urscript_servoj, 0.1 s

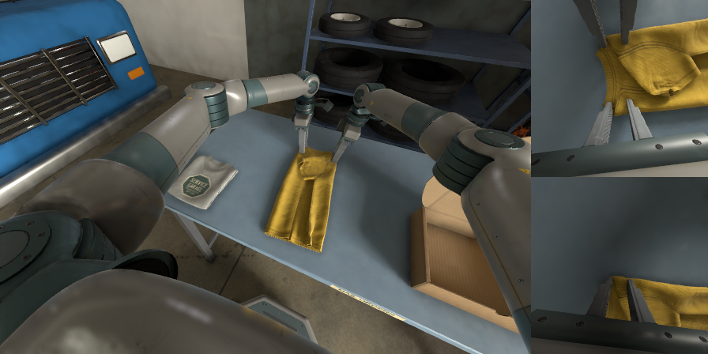R joints 85 0 -97 41 -81 80 -55, 760 18 16, -6 12 -99, -100 -8 5, 31. L joints 81 21 -87 59 90 -83 -49, 758 154 17, -4 -13 -99, -100 -8 5, 31. Torso joints 651. Base. Head 25 50. Camera 126 34 571, 58 27 -77, 42 -91 0
servoj([1.4826, -0.0010, -1.6914, 0.7098, -1.4120, 1.3880, -0.9519]) # right
rq_move(194) # right
servoj([1.4186, 0.3719, -1.5139, 1.0246, 1.5713, -1.4478, -0.8480]) # left
rq_move(194) # left
set_torso([0.651])
set_base([0.000, 0.000, 0.0000])
set_head([0.4378, 0.8742])

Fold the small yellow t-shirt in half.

servoj([1.4817, 0.0109, -1.6940, 0.7410, -1.4149, 1.3828, -0.9328]) # right
rq_move(214) # right
servoj([1.4149, 0.3799, -1.5142, 1.0443, 1.5698, -1.4463, -0.8451]) # left
rq_move(212) # left
set_base([0.000, 0.000, 0.0001])
